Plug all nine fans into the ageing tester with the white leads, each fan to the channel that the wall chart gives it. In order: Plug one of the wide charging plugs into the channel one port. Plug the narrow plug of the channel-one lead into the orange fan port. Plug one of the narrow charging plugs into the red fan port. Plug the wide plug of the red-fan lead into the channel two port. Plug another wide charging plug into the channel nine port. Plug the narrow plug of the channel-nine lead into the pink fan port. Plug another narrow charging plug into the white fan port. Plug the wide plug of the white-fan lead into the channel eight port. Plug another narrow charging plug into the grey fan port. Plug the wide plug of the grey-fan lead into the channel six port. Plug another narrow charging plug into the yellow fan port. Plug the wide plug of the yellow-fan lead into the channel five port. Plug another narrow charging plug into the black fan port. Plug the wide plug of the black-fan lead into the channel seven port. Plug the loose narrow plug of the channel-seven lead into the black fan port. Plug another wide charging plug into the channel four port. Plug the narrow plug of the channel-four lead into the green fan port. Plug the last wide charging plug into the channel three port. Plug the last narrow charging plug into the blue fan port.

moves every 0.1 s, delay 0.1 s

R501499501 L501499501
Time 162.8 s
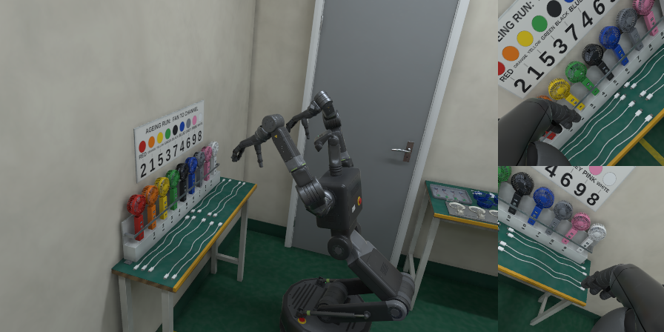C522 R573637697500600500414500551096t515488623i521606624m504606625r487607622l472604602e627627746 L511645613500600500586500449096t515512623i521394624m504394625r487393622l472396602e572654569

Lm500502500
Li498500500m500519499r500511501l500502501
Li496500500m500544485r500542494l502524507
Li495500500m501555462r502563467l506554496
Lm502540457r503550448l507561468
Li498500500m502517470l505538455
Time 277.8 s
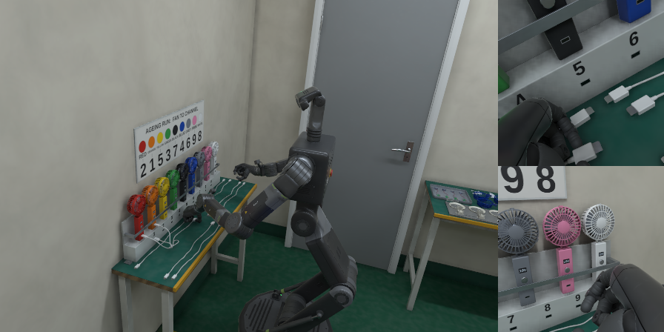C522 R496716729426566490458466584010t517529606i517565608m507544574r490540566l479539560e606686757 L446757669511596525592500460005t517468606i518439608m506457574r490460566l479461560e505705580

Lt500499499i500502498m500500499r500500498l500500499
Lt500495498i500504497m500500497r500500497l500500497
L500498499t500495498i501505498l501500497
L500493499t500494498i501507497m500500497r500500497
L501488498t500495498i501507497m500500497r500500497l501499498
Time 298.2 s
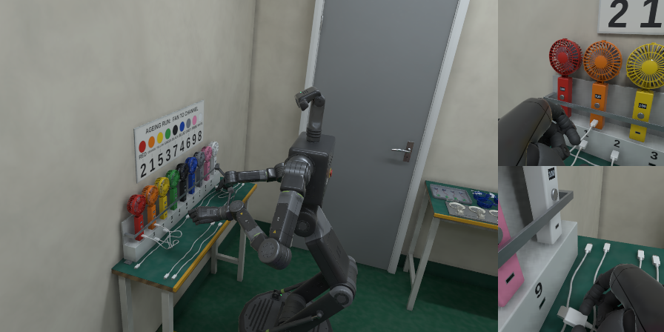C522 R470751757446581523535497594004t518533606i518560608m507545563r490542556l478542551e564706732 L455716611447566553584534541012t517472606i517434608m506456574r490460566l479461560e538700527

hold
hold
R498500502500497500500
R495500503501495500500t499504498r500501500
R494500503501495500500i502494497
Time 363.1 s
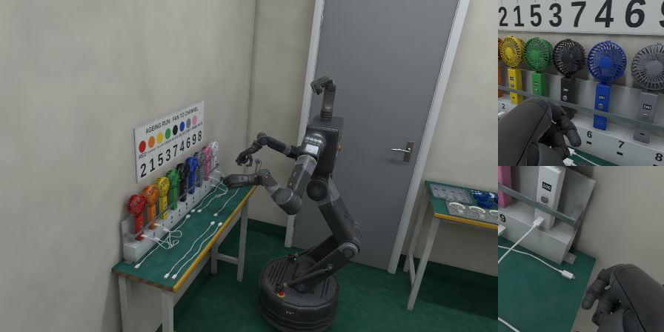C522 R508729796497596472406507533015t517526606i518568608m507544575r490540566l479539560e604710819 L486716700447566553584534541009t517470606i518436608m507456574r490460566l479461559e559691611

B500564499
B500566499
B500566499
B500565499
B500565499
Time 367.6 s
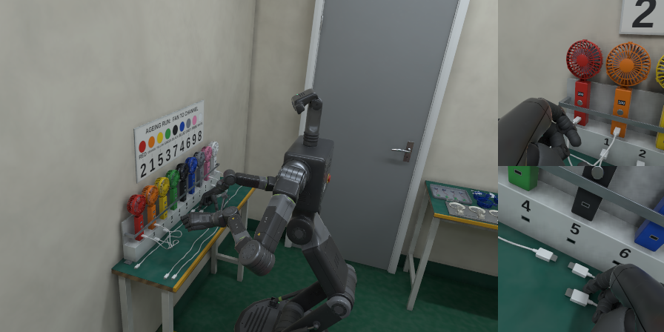C522 R463751691497596472406507533064t515493624i515601625m507544575r490540566l479539560e565713707 L449716598448566554585534540009t517470606i518436608m507456574r490460566l479461559e521691508

R505481508
R503486507
R501492505
hold
hold
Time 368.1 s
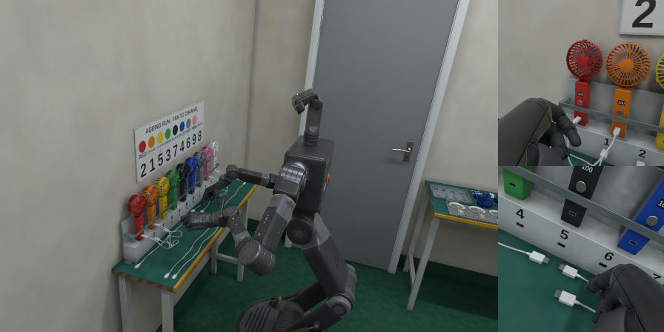C522 R465744693497596472406507533064t515493624i515601625m507544575r490540566l479539560e566712710 L449716598448566554585534540009t517470606i518436608m507456574r490460566l479461559e521691508

hold
R496500503500500501500t500506500i500495500
R492501506501500502500t500511500i500490500
R487503511501500503500t500511497i500489496
R483505513501500504500t500510492i500489490
R484505512501500504500t500511485i500488483
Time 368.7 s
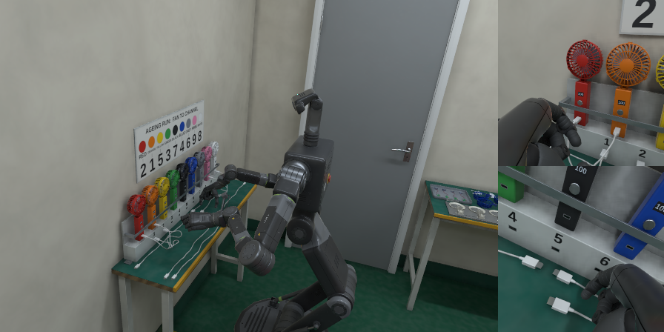C522 R461745696494596473406504533046t515505623i515588623m507544575r490540566l479539560e565711710 L449716598448566554585534540009t517470606i518436608m507456574r490460566l479461559e521691508

R489503509501500503500t501510485i501489486
R495501505501500502500t501511490i501490493
Rt501511495i501490498
Rt501509499i501495500
Rt501506500i501495500
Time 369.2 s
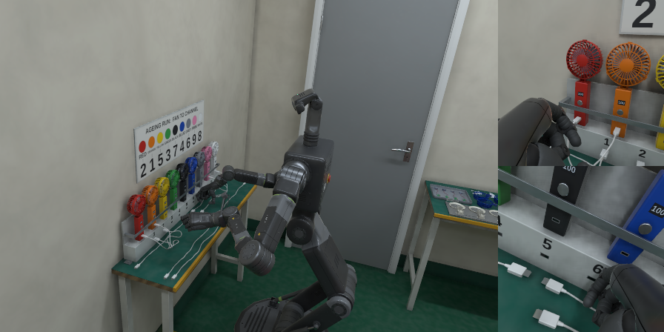C522 R457747699491596474405500533020t517522607i517570608m507544575r490540566l479539560e562710710 L449716598448566554585534540009t517470606i518436608m507456574r490460566l479461559e521691508

R501499501t500497499i501498499m500500499
Rt500503498i501492497m500500497r500500498l500501498
Rt500499500i500498500m499500500r500500501l500501500
Rt500502500m500500501r500500501
Rt500501500i500499501r500500501l500500501
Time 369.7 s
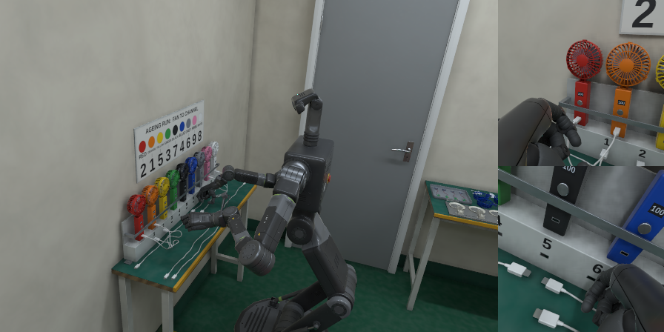C522 R457747699491596474405500533014t517525606i518565607m506543573r490540566l479539559e563710710 L449716598448566554585534540009t517470606i518436608m507456574r490460566l479461559e521691508

Rt500508498i501492497m500500498r500500498l500500498
Rt500501500i500499500m499500500r499500500l500499500
Rt500500501i499504501m500500501
Rr500500501l500500501
R500502499500499500500
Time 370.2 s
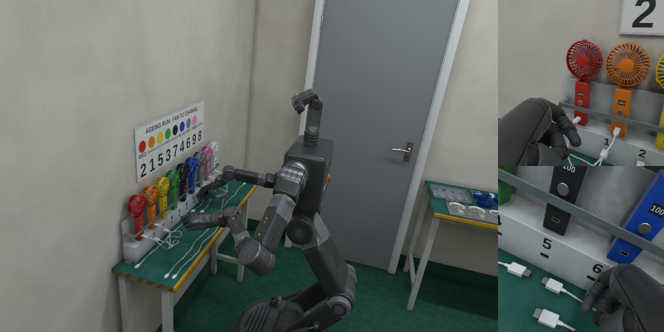C522 R457747700491596474405500533011t517528606i518565607m506543574r490540566l479539559e563710710 L449716598448566554585534540009t517470606i518436608m507456574r490460566l479461559e521691508

R498506495500498500500
R495511490500496500500
R492515487500495500500
R493518487500495500500
R496517490
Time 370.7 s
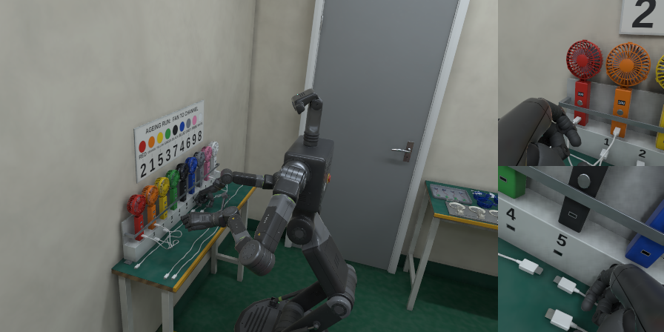C522 R455752695493596474404500527012t517528606i517566608m506543574r490540566l479539559e561710708 L449716598448566554585534540009t517470606i518436608m507456574r490460566l479461559e521691508

R499514495
R502510498
R502506499
R502503500
hold
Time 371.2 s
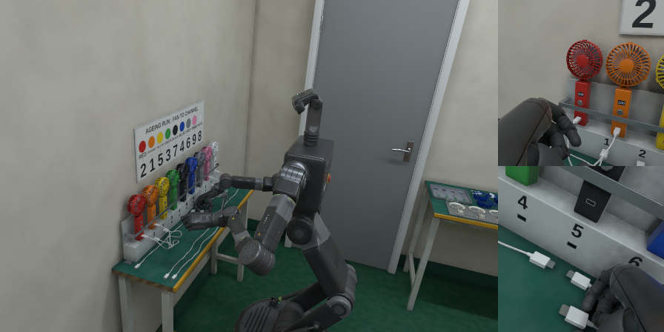C522 R455757693493596474403500526012t517528606i517566608m506543574r490540566l479539559e560711706 L449716598448566554585534540009t517470606i518436608m507456574r490460566l479461559e521691508

Rt501500501
Ri500499500
Rt501502501i500497500
Rt501504500i501495500
hold
Ri500495500
Ri500495500
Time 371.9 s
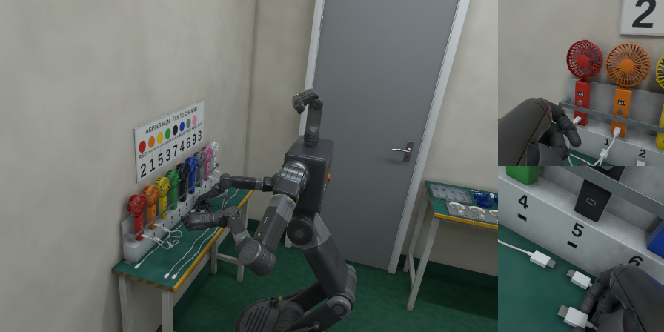C522 R455757693493596474403500526006t518531606i518562608m506543574r490540566l479539559e560711706 L449716598448566554585534540009t517470606i518436608m507456574r490460566l479461559e521691508

Rt499502501
Rt500500499i500499499m500500499
Rt500503498i501497498m500500497r500500497l500500498
Rt500505497i501495497l501500497
R501497501m500500497r500500497
R502491501t500506498i501493497m500500497r500500497l501501497
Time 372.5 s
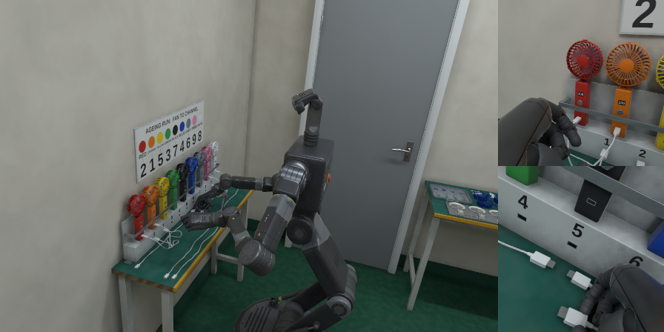C522 R455757693493596474403500526004t518533605i518560607m507544572r490540564l479539557e560712706 L449716598448566554585534540009t517470606i518436608m507456574r490460566l479461559e521691508

R502486502500501500500t500504499i501494498m500500497r500500497
R503484503500502501500t500502499i501496498m500500497r500500497l500500498
R506486505499507501500t500501499i501497498m500500497r500500497l500500498
R509489507498512502500m500500497r500501498l500501498
R512491509498516503500m500501498l500501499
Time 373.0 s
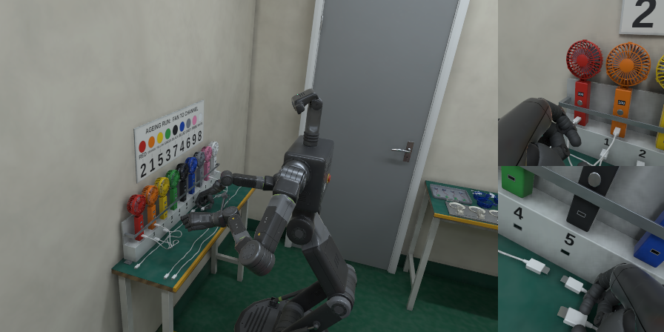C522 R456752694491596474405499530004t518533606i518560608m507544567r490540560l479540554e562712707 L449716598448566554585534540009t517470606i518436608m507456574r490460566l479461559e521691508

R513492511498517504500i500496499r499502500
R513493514498518505500
R512495516499519505500
R510497516499520504500t500502499i501496498r500500499
R508498515498520504500t500503499i501495498m500500499
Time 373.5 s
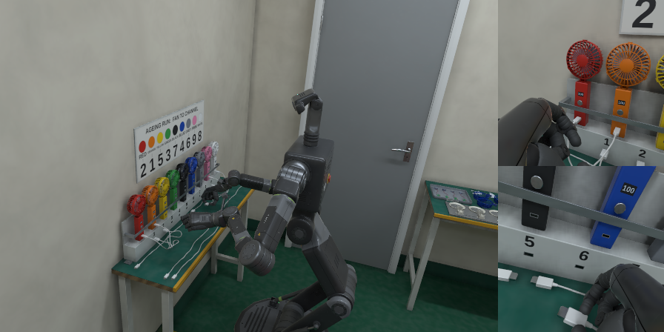C522 R461748700476594476418494557004t518533606i518560608m507545565r490542559l479541553e571717702 L449716598448566554585534540009t517470606i518436608m507456574r490460566l479461559e521691508

R507498515498519504500i501494497r500501498l500501499e508507484
R507499515499519504500t500504498m500500498e507506486
R507500516499519504500t500502499i501496498l500501499e505504490
R506500517498519504500m499500500e504502496
R506500517498519504500t500501499m500500501r500499501l501499501e503501500
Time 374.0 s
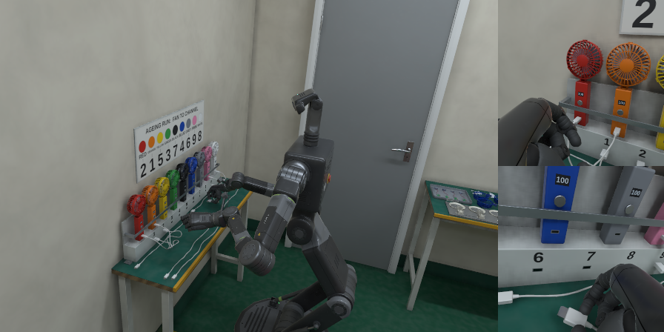C522 R465747708462591483442491581004t518533606i518560608m507545563r490543557l478542552e575720695 L449716598448566554585534540009t517470606i518436608m507456574r490460566l479461559e521691508

R506500517498519504500m500500502e501500500
R506500517499519504500e500501495
R506500518499519504500e498501495
R506500517498519504500e497500499
R506500517498519504500e496498503
